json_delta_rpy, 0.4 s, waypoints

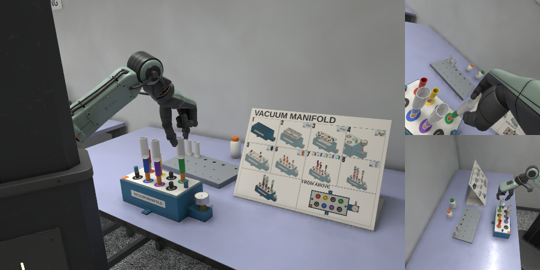R 206 -405 231, 2 -6 -100, 58 -81 6, 21, tips 20 29 148, 20 84 150, 8 52 81, -13 49 72. Base. Camera -722 -107 545, 88 -35 -31, -39 -92 -6

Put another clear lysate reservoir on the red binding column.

{"arm": {"position": {"x": 26.2, "y": -14.7, "z": 65.9}, "rotation": {"roll": 0.0, "pitch": -0.5, "yaw": 0.4}, "thumb": {"thumb_x": -0.6, "thumb_y": -0.4, "thumb_z": 0.0}, "index": {"index_x": -0.5, "index_y": 0.5, "index_z": 0.5}, "middle": {"middle_x": -1.0, "middle_y": 0.0, "middle_z": 7.0}, "ring": {"ring_x": 0.0, "ring_y": -1.0, "ring_z": 6.0}}, "base": {"forward": 0.1, "left": 0.0, "turn_left": 0.0}}
